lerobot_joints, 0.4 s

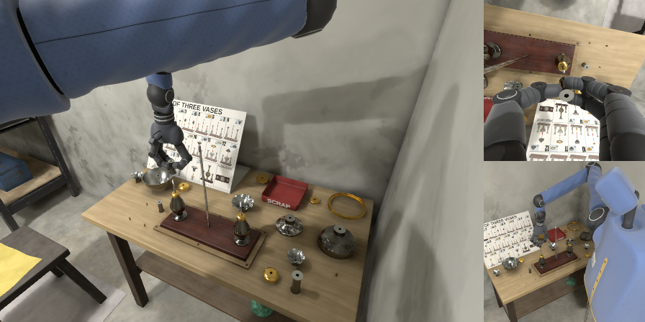R joints 55 103 -74 126 -68 -6 82, 398 -652 970, 6 0 -100, 86 51 5, 3, tips 0 -15 158, 15 9 159, -15 13 160. Torso joints 806. Base. Camera -375 -378 1493, 67 -50 -54, -61 -79 -2
{"j1.pos": 55.0, "j2.pos": 103.2, "j3.pos": -73.8, "j4.pos": 126.3, "j5.pos": -67.7, "j6.pos": -5.9, "j7.pos": 82.5, "grip.pos": 2, "thumb_x.pos": 0.0, "thumb_y.pos": -15.2, "thumb_z.pos": 157.9, "index_x.pos": 15.2, "index_y.pos": 8.6, "index_z.pos": 159.2, "middle_x.pos": -15.2, "middle_y.pos": 12.9, "middle_z.pos": 160.2, "t1.pos": 805.8, "forward.pos": 0.0, "left.pos": 0.0, "turn_left.pos": 0.0}

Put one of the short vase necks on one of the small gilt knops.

{"j1.pos": 54.4, "j2.pos": 103.5, "j3.pos": -75.0, "j4.pos": 127.6, "j5.pos": -65.8, "j6.pos": -7.8, "j7.pos": 83.1, "grip.pos": 0, "thumb_x.pos": 0.0, "thumb_y.pos": -11.8, "thumb_z.pos": 156.0, "index_x.pos": 15.2, "index_y.pos": 7.4, "index_z.pos": 158.8, "middle_x.pos": -15.2, "middle_y.pos": 7.1, "middle_z.pos": 157.3, "t1.pos": 805.8, "forward.pos": 0.0, "left.pos": 0.0, "turn_left.pos": 0.0}
